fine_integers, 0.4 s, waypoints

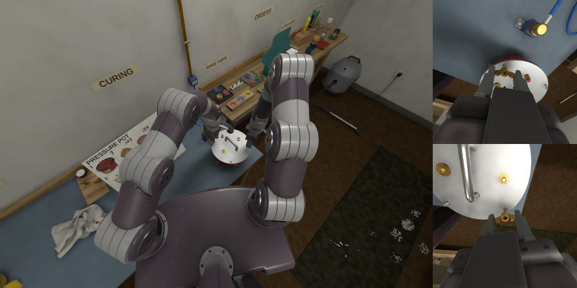R 400 -278 146, 0 1 -100, 75 -66 0, 43. L 452 -86 147, 0 -1 -100, 75 -67 0, 43. Base. Camera 9 -15 882, 49 -10 -87, -20 -98 0
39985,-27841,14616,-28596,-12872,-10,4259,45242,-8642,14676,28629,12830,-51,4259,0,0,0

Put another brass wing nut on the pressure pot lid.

40127,-27763,12651,-28633,-12888,-119,3265,45225,-8547,12544,28622,12879,10,3260,0,24,0
